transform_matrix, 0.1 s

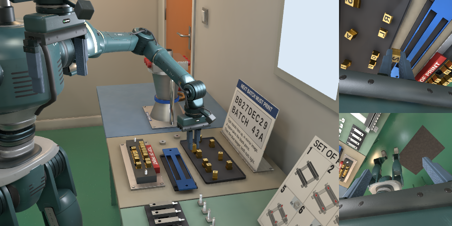R 369 -191 520, 0 0 -100, 0 -100 0, 110. L 364 451 89, 0 1 -100, -61 -79 -1, 15. Base. Camera 887 -752 749, -42 82 -38, 89 46 0
right matrix: 1.000 0.000 0.000 0.369 0.000 -1.000 0.000 -0.191 0.000 0.000 -1.000 0.520; gripper: 0.110
left matrix: 0.792 -0.610 0.001 0.364 -0.610 -0.792 0.006 0.451 -0.003 -0.006 -1.000 0.089; gripper: 0.015
base: 0.000 0.000 0.000

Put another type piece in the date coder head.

right matrix: 1.000 0.000 0.000 0.370 0.000 -1.000 0.000 -0.192 0.000 0.000 -1.000 0.520
left matrix: 0.737 -0.676 0.002 0.306 -0.676 -0.737 0.005 0.414 -0.002 -0.005 -1.000 0.088; gripper: 0.000
